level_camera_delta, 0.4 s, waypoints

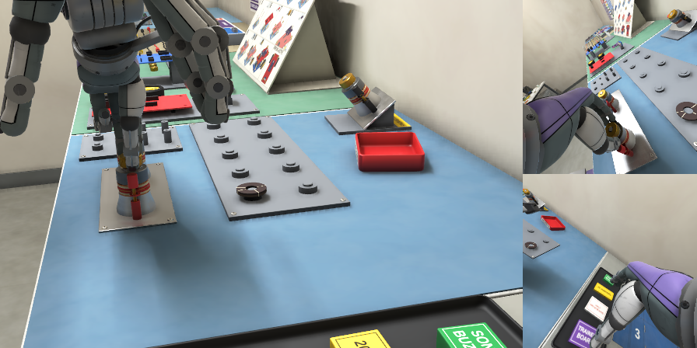R -95 92 381, 0 100 0, 97 0 22, 96, tips 15 -12 123, 21 106 124, 4 106 125, -13 107 122. L -166 232 724, 0 100 0, 26 0 -97, 30, tips 15 -24 124, 24 -69 126, 7 -69 125, -10 -40 66. Base. Camera 302, -1 34 94, 100 4 0

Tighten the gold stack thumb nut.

R500500500 L500501501500501500477t501496500i500508500m500506500r500500500 B500500500
